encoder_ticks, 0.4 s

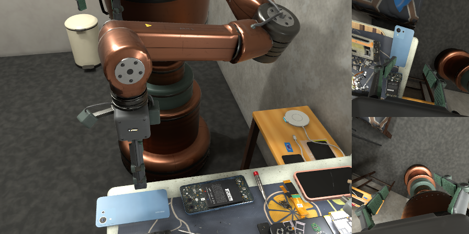R joints 94 28 -62 111 -84 100 -78, 349 53 236, 0 0 -100, 0 -100 0, 138. L joints 46 62 -31 98 72 -101 -11, 617 423 87, 1 0 -100, -71 -70 -1, 90. Torso joints 332. Camera 897 726 603, -60 -43 -68, -59 81 0
3121,2370,1342,3311,1087,3181,1163,138,2569,2751,1696,3160,2868,900,1928,90,332

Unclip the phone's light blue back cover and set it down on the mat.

done
